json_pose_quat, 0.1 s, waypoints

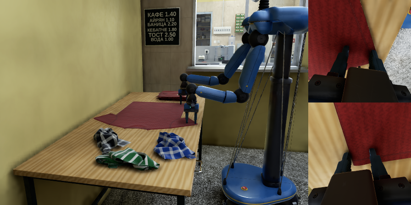R 581 -221 815, 0 0 -100, 100 0 0, 42. L 473 276 816, 0 0 -100, -100 0 0, 46. Base. Camera 333 1889 1359, 23 -94 -25, -97 -23 -2
{"right": {"position": [0.581, -0.221, 0.815], "rotation": [0.002, -0.708, -0.706, 0.000], "gripper": 0.042}, "left": {"position": [0.473, 0.276, 0.816], "rotation": [0.000, -0.708, 0.706, 0.001], "gripper": 0.046}, "base": [0.000, 0.000, 0.000]}

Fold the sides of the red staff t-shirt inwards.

{"right": {"position": [0.582, -0.221, 0.812], "rotation": [0.001, -0.710, -0.704, 0.000]}, "left": {"position": [0.472, 0.276, 0.813], "rotation": [0.000, -0.709, 0.705, 0.002]}}
